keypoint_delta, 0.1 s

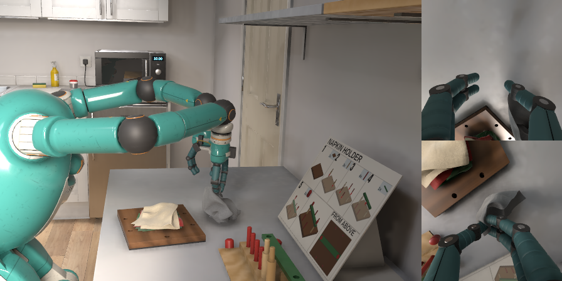R 33 444 1354, -3 99 16, 24 -15 96, 0, tips 0 -15 144, 12 -2 145, -12 -2 146. L -11 461 1573, -1 100 1, 92 1 -38, 43, tips 0 31 146, 12 -30 146, -12 -30 147. Base. Camera 559, 1 22 98, 100 -3 0

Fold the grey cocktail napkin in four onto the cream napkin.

R497503489496498509499497508t500511496i500493496m500492495 L508504483497499491506501509t500500500i500500500m500500500 B500500500
